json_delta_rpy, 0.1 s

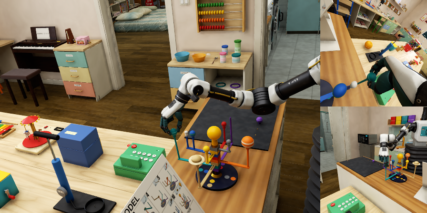R 536 -481 194, 0 5 -100, 100 -1 0, 22, tips 16 27 124, 24 64 125, 7 65 124, -10 43 56, -22 42 51. Base. Camera 779 585 894, -16 -87 -46, -96 25 -13

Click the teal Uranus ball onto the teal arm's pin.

{"arm": {"position": {"x": -1.4, "y": 2.0, "z": 7.5}, "rotation": {"roll": -0.5, "pitch": -0.7, "yaw": 0.0}, "grip": 0.08}}
